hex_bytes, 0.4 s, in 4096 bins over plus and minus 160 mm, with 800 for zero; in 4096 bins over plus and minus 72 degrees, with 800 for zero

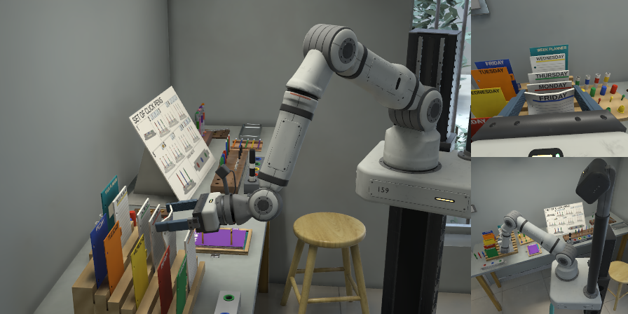R -155 573 1287, -98 18 11, 12 0 99, 95. Base. Camera 1531, 0 32 95, 100 0 0

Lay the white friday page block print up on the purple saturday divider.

BAE8116E27FC7FE7F1254800800800
